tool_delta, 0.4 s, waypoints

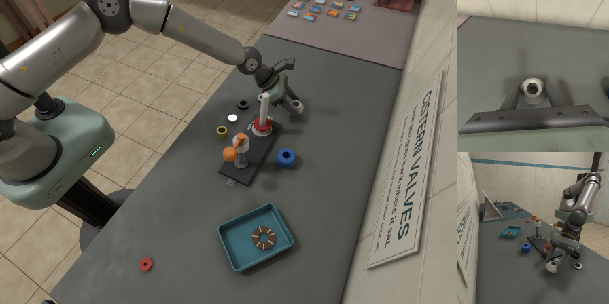R 194 600 580, 70 71 -11, -16 0 -99, 53. Camera 646, -4 83 55, 100 4 0

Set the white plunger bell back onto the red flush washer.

R570533378500500500490
